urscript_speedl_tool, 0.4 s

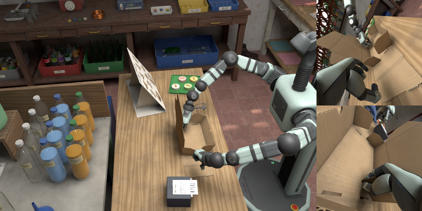R 95 1234 1209, -14 99 4, -39 -2 -92, 0, tips 14 33 103, 18 43 104, 3 42 103, -10 42 101. L 143 1176 911, -25 96 10, 31 17 -93, 26, tips 13 -13 90, 13 -66 92, 5 -37 63, -9 -33 56. Base. Camera 2069, -3 65 76, 100 5 0

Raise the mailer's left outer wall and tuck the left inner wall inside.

speedl(in_tool([0.000, 0.001, 0.000, 0.00, 0.00, 0.00]), a=5) # right
rq_move(255) # right
set_thumb([0.000, 0.000, 0.000]) # right
set_index([0.000, 0.000, 0.000]) # right
set_middle([0.000, 0.000, 0.000]) # right
set_ring([0.000, 0.000, 0.000]) # right
speedl(in_tool([0.011, 0.086, 0.128, 0.00, 0.00, 0.00]), a=5) # left
rq_move(174) # left
set_thumb([0.000, 0.000, 0.000]) # left
set_index([0.000, 0.000, 0.000]) # left
set_middle([0.000, 0.000, 0.000]) # left
set_ring([0.000, 0.000, 0.000]) # left
set_base([0.000, 0.000, 0.000])
